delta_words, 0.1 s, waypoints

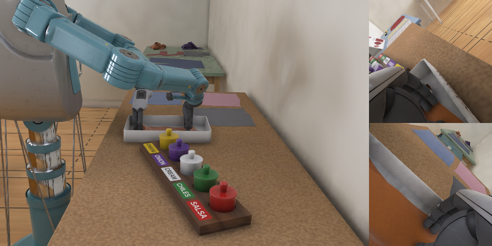R 25 438 1245, 0 100 0, -2 0 100, 27, tips 16 27 125, 21 68 126, 4 68 125. L -155 439 1232, 0 100 0, -2 0 100, 28, tips 15 -26 124, 21 -69 125, 5 -68 125. Base. Camera 458, 1 32 95, 100 -3 0

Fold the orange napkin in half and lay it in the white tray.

R right 9 down 1 near 9 tipaway 0 open 2t498497500m500500501 L right 6 away 6 ccw 1 open 1t500500500i500500500m500500500 B500500500
